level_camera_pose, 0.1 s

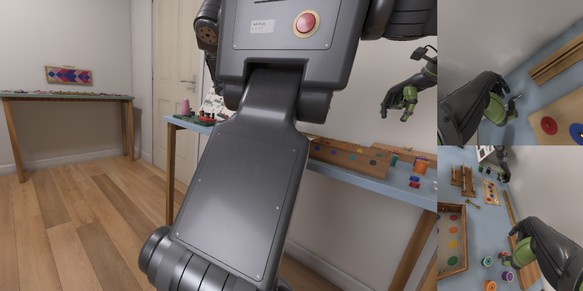R 583 41 656, 0 100 0, -11 0 99, 33, tips 16 14 124, 15 80 125, 6 44 74, -10 40 66, -21 40 59. L 374 189 1102, 0 100 0, -71 0 -71, 9, tips 18 -30 106, 18 -64 108, 6 -43 74, -10 -40 66, -22 -39 59. Base. Camera 1005, 3 28 96, 100 -9 0
R646510414500600500489500599033t500500500i500500500m500500500r500500500l500500500 L593547526500600500429500429009t500500500i500500500m500500500r500500500l500500500 B500500500

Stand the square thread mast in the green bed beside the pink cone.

Rr500501499 L593548526500600500429500429009l500500499
